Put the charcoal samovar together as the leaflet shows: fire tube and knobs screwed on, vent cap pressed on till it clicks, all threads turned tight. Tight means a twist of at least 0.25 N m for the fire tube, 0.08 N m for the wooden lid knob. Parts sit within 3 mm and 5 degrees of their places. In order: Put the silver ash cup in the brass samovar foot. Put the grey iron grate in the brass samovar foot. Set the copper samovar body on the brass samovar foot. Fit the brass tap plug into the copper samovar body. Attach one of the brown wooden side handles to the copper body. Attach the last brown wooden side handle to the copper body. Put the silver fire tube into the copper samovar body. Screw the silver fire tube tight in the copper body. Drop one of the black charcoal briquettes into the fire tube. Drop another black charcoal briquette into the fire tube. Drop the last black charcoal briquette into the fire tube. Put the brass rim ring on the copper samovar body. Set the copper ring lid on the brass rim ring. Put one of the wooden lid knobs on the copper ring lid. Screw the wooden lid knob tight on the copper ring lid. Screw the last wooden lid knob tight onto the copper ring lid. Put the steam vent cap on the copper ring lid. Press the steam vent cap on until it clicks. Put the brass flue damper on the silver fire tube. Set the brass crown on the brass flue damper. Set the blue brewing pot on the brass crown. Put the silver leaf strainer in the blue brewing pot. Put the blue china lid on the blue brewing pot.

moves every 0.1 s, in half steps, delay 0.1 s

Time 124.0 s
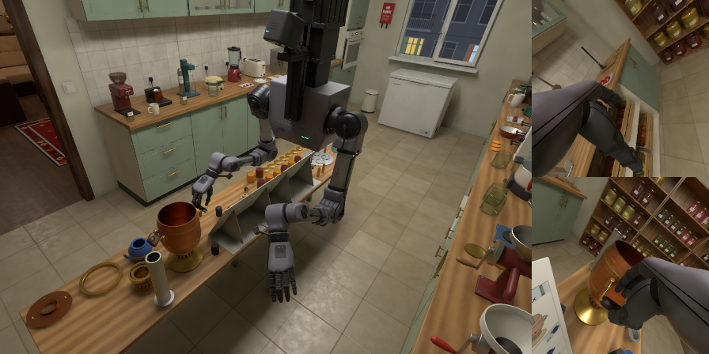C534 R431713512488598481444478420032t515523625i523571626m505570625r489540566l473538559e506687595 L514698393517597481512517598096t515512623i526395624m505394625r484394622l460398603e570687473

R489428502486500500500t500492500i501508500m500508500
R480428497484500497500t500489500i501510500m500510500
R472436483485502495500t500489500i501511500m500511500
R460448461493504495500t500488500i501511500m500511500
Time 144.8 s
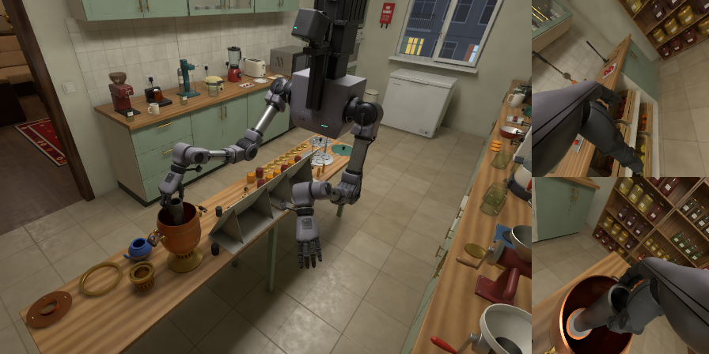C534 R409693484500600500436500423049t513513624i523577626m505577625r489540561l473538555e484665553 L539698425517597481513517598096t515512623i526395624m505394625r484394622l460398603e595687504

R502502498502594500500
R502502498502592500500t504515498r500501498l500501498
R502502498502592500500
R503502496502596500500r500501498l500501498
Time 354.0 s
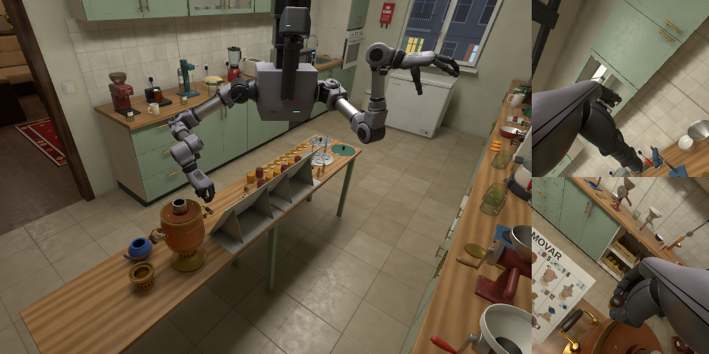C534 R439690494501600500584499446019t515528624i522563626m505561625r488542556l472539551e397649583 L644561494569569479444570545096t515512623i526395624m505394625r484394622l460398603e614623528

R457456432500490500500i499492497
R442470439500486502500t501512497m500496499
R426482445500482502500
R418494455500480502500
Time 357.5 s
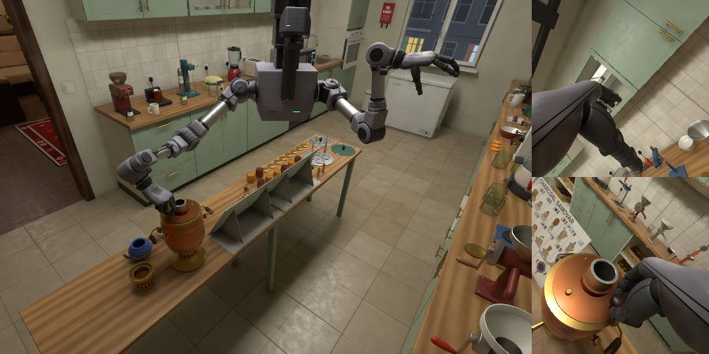C534 R403695475503600501596497473019t515528624i522562625m505561625r488543556l472540550e413650549 L644561494569569479444570545096t515512623i526395624m505394625r484394622l460398603e614623528

R500504500
R500500500
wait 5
R498500502500538502500t501513496
R498500502500578502500t501514496i499491497m500495498
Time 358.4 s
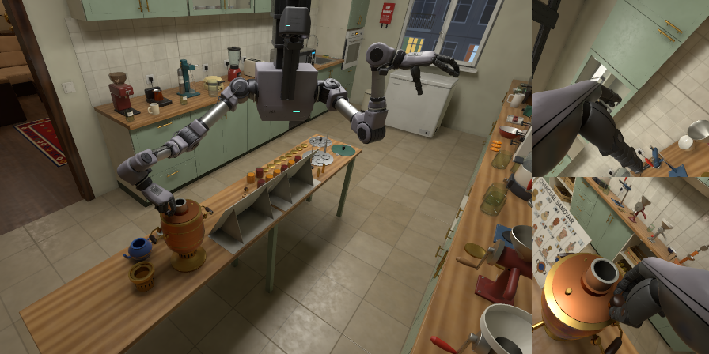C534 R403695475503600501595498469019t515528624i522563625m505561625r488543556l472540550e410651554 L644561493569569479444570545096t515512623i526395624m505394625r484394622l460398603e614623528

R497502504500590500500
R500502500498592498500i499490497
R502500500498594498500
R502500500498592500500
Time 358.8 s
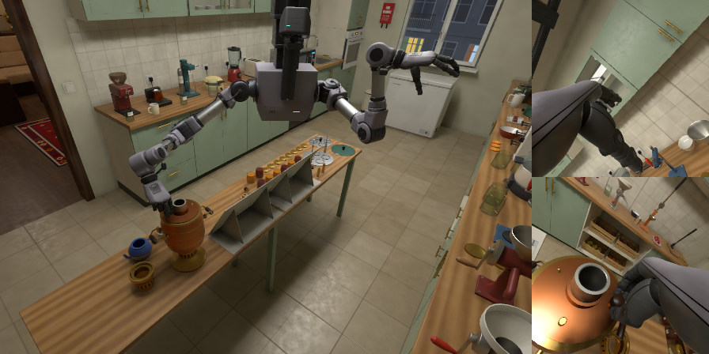C534 R402695475502600500562499421018t515529624i522563625m505561625r488543556l472540550e401650571 L644561494569569479444569545096t515512623i526395624m505394625r484394622l460398603e614623528

R504500499496594499500
R504500499496584499500t501511497i499493498m500496498
R502500498498552500500t501504499i500498499m500499499
R502500498t501500500i500501500m500501500
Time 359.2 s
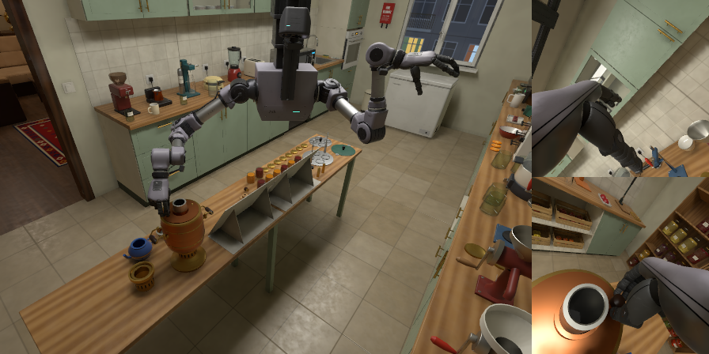C534 R402695475502600498499498400018t514528624i522562625m505561625r488543556l472540550e400654582 L644561494569569479444569545096t515512623i526395624m505394625r484394622l460398603e614623528

R504500499502500502500t501500500
R509500497505490505500t501500500i500501500m500501500
R507500497504460503500t500499500i500501500m500501500
R502500498502426500500t500497500i500503500m500503500
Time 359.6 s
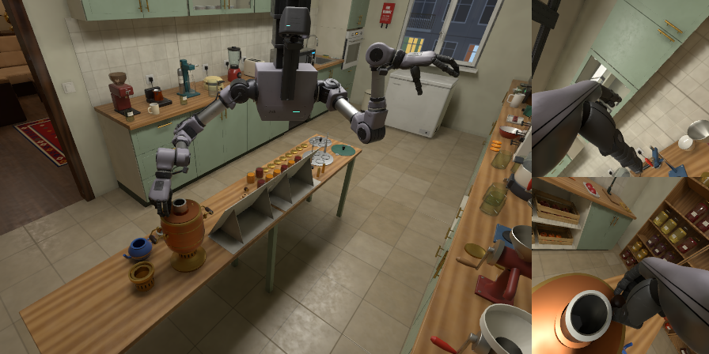C534 R404695475500600500498500400022t515527624i522564625m505564625r488543556l472540550e401655580 L644561494569569479444570545096t515512623i526395624m505394625r484394622l460398603e614623528

R494498501500412500500t500496500i500504500m500504500
R496498499500410500500
R498498500500408500500t500499500i500503500m500503500r500499503l500499503
R498498500500408498500t500503500i500498500m500498500r500497510l501497509
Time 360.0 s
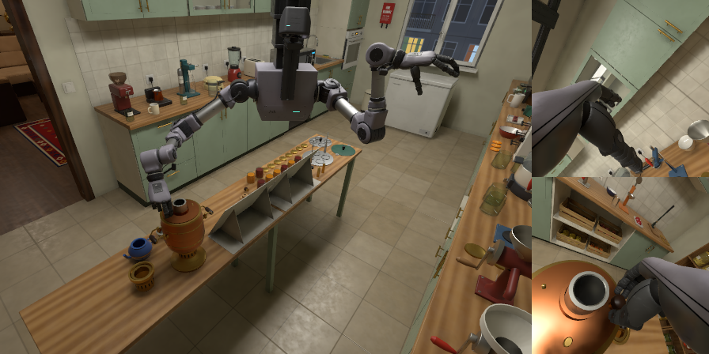C534 R403695475499600500559501419030t515523624i522568625m505567625r488543556l472540550e402652570 L644561494569569479444570545096t515512623i526395624m505394625r484394622l460398603e614623528

R498498498500406498500t500506500i500495500m500495500
R502498498500412500500t500506500
R504498499500446500500t500505500i500495500m500495500
R502498500502488500500t501502499i500499499m500499499
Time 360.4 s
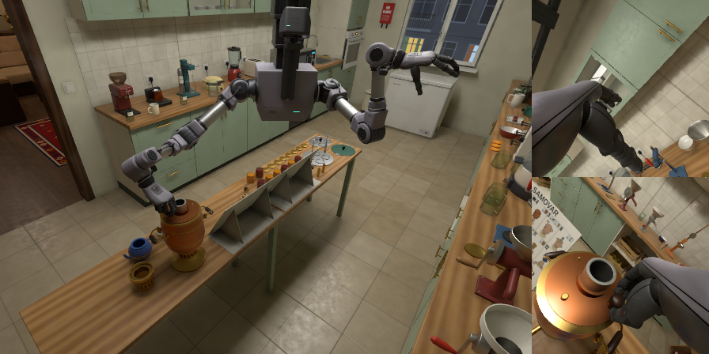C534 R403695475500600499594500466022t515527625i522565626m505564625r489540566l473537559e410651554 L644561494569569479444570545096t515512623i526395624m505394625r484394622l460398603e614623528

R498500502502538500500t501508498i500497499m500498499r500500499l500501499
R500502502502576500500t501513496i500494498m500496498r500500497l500500497
R501502504500590500500t501514496i499493498
R504500503500590500500t502513497i499491498m500495498r500500497l500500498
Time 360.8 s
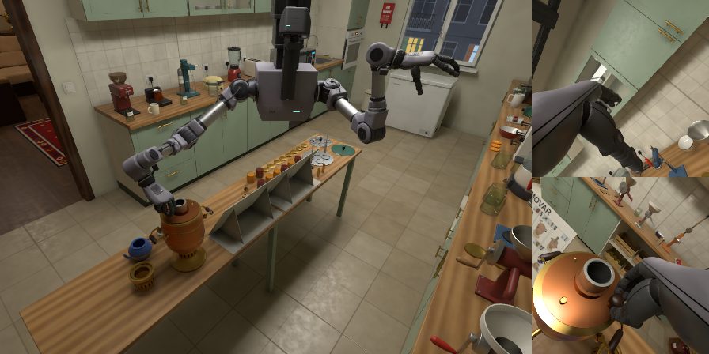C534 R402695475499600501580501440018t514529624i522564625m505561624r489540564l473538557e404652566 L644561494569569479444569545096t515512623i526395624m505394625r484394622l460398603e614623528

R504500501498592498500r500500497l500500498
R506500499498592498500t504513497l500500498
R506500499498594500500r500500497l500500498
R506500499496586499500t503510498i500494498m500497499
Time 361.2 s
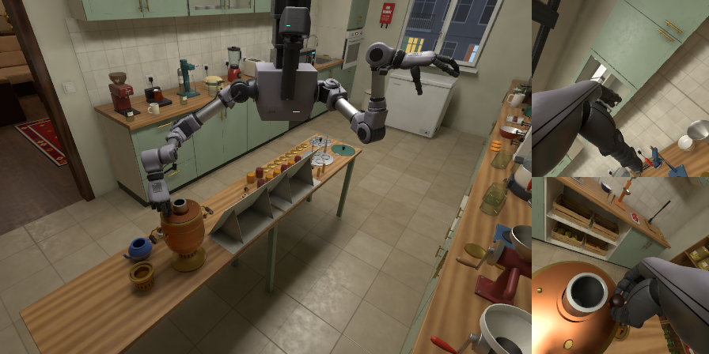C534 R403695475499600501532501405018t513529624i522563625m505560624r489540561l473537555e399652578 L644561494569569479444569545096t515512623i526395624m505394625r484394622l460398603e614623528

R506500499496554499500t501503499i500498499m500499499r500500501l500500501
R504500499500512500500t500499500i500500499m500501500
R502502500500464500500t500499500i500500499
R502502502500426500500t500499500i500501500
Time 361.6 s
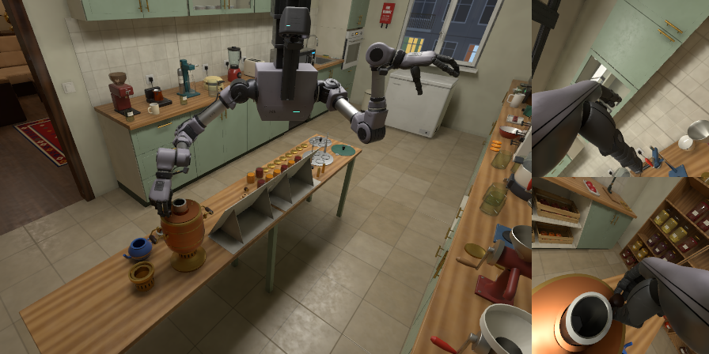C534 R404695474500600500498500400020t513528624i522565625m505562624r489540561l473537555e401655580 L644561494569569479444570545096t515512623i526395624m505394625r484394622l460398603e614623528

R497500504500412500500t500499500m500501500
R498500502500408500500t500497500i500502501m500502500
R498500502500408500500t500497500i500502500m500503499
R498498500500408500500t502502500i500499499m500501500r500500505l500500504
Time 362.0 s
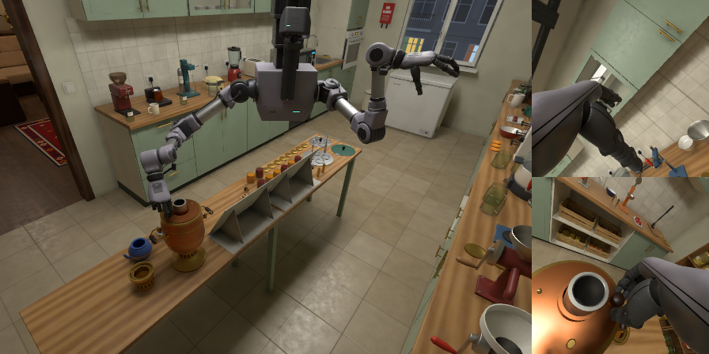C534 R403695475499600500559500419025t513526624i522568626m505565625r489540561l473537555e402651570 L644561494569569479444570545096t515512623i526395624m505394625r484394622l460398603e614623528

R498498500500406500500t502505500m500501500
R500500498500412500500i500499500m500502501
R502500498502446500500t501504500
R502498500502488500500t500501500m500499500
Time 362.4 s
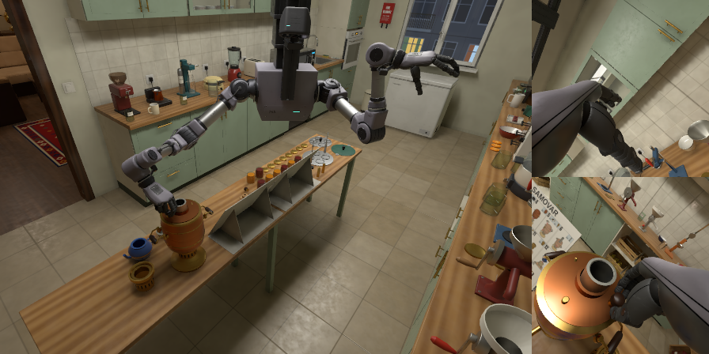C534 R403695475500600499594499466023t515530624i522568625m505566625r489540566l473537559e410651554 L644561494569569479444570545096t515512623i526395624m505394625r484394622l460398603e614623528

R497502504502538502500t501506498i500497499m500496499r500500498l500500499
R498502502502576502500t501511496i500494498m500494498r500500497l500500497
R502502502502592500500t501512496m500494498
R502500500500594500500i499494498m500494498r500500497
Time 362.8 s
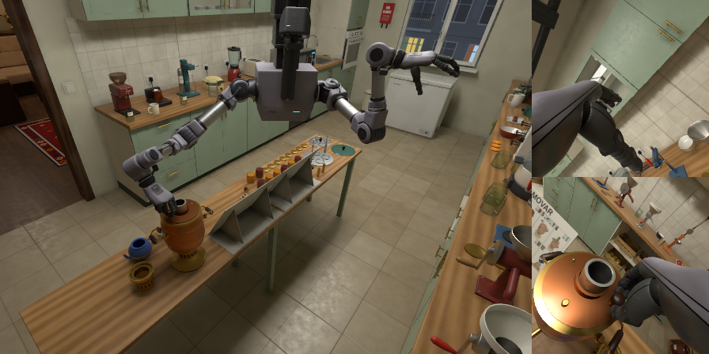C534 R403695475499600501580501440019t515532623i522567625m505565625r489540564l473537557e404652566 L644561494569569479444569545096t515512623i526395624m505394625r484394622l460398603e614623528

R502500500498592500500r500500497l500500498
R504500501496592499500l500500498
R504500499496594499500t502511497r500500497l500500498
R505498497496588499500l500501498
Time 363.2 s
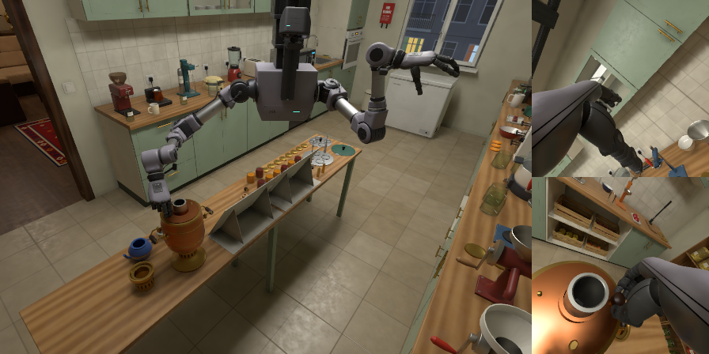C534 R403695475499600501523501403018t515532623i522567625m505565624r489540561l473537555e400654580 L644561494569569479444569545096t515512623i526395624m505394625r484394622l460398603e614623528

R503498496498554500500i500495499r500501497l500501498
R502498498498522500500
Rr500501498l500501498
hold
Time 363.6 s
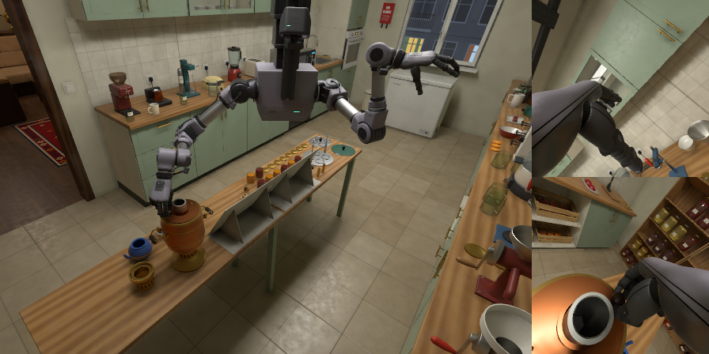C534 R404695475500600500490500400019t515532623i522567625m505565624r488541558l473538553e403658580 L644561494569569479444570545096t515512623i526395624m505394625r484394622l460398603e614623528

Rt501508498i500495499m500496499r500501499
R500500498500498500500t500503500i500498500m500499500r500500501l500500501
R500500500500490500500t500499500i500501500m500501500l500499501
R500500500500460500500
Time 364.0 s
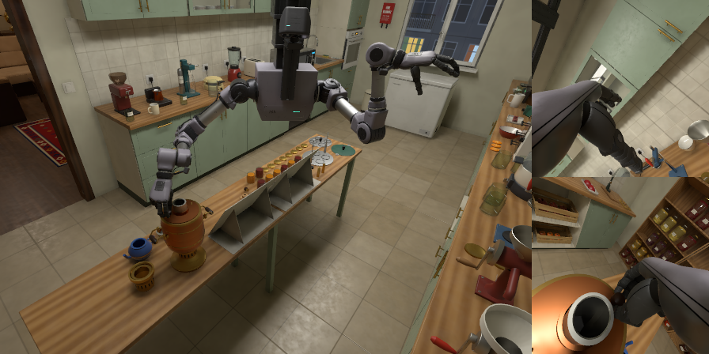C534 R404695475500600500493500400020t515531624i522567625m505565625r488541557l473539552e403658580 L644561494569569479444570545096t515512623i526395624m505394625r484394622l460398603e614623528

R498502502500426500500i500501500m500501500
R496500501500412500500t500499500i500501500m500501500
R496498499500408500500i500501500
R498498500500406500500i500501500m500501500
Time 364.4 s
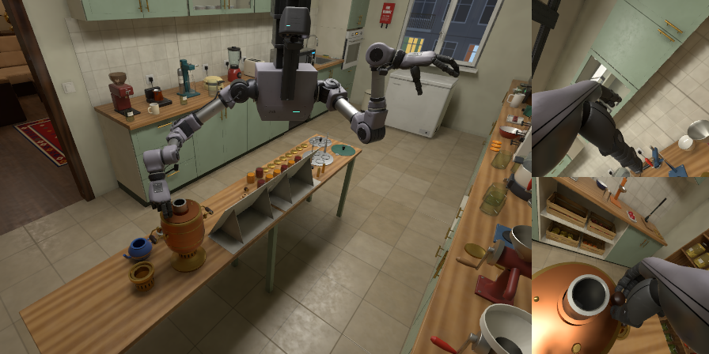C534 R403695475499600500552501415023t515530624i523570625m505567625r488541558l473538553e400651574 L644561494569569479444570545096t515512623i526395624m505394625r484394622l460398603e614623528

R500498500500408500500t500499501i500501500m500499500r500499508l500499507
R500498500500408500500t500503500m500496500
R500498498502412498500t500501500m500501500
R502498500502448498500t501503499i500498500m500499499
